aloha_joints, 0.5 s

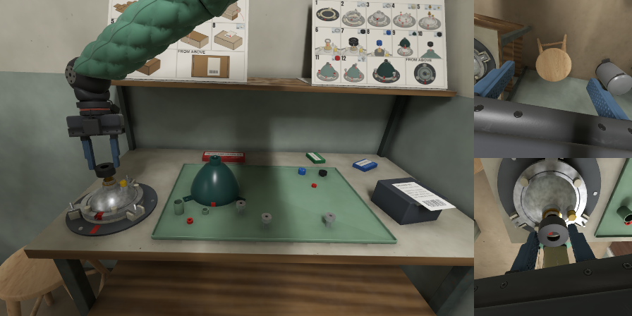R joints 80 8 -114 76 98 -71 -130, 743 109 132, -23 -7 -97, 27 -96 0, 45. L joints 19 70 -30 124 69 -93 42, 571 438 296, 0 0 -100, 0 100 0, 110. Torso joints 930. Base. Camera 256 -224 401, 90 -1 -44, 1 -100 3
[0.338, 1.220, -0.527, 2.170, 1.199, -1.620, 0.737, 1.00, 1.400, 0.144, -1.998, 1.323, 1.709, -1.237, -2.263, 0.41, 0.930, 0.000, 0.000, 0.000]

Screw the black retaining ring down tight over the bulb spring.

[0.339, 1.219, -0.527, 2.171, 1.198, -1.621, 0.738, 1.00, 1.358, 0.130, -2.003, 1.280, 1.680, -1.216, -2.278, 0.32, 0.930, 0.000, 0.000, -0.001]
